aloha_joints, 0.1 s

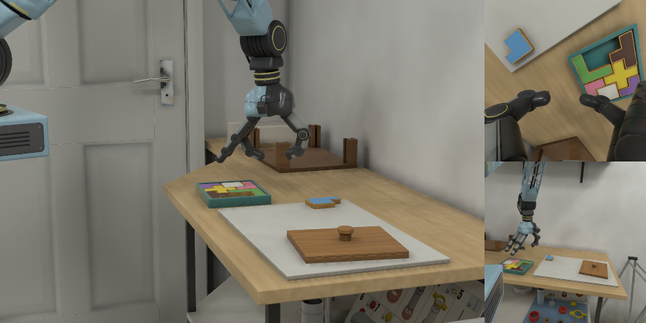R joints 40 42 37 109 139 -36 71, 707 -138 98, 11 -2 -99, -64 76 -8, 49, tips 0 -37 158, 30 125 157, 0 35 161, -30 124 157. Torso joints 503. Camera -337 -1555 438, 55 81 -19, 83 -56 -1
[0.698, 0.727, 0.638, 1.894, 2.426, -0.635, 1.243, 0.32, 0.000, -0.037, 0.158, 0.030, 0.125, 0.157, 0.000, 0.035, 0.161, -0.030, 0.124, 0.157, 0.503]

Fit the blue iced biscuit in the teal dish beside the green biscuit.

[0.693, 0.717, 0.588, 1.867, 2.475, -0.627, 1.383, 0.32, 0.000, -0.037, 0.159, 0.030, 0.124, 0.157, 0.000, 0.035, 0.161, -0.030, 0.124, 0.157, 0.503]
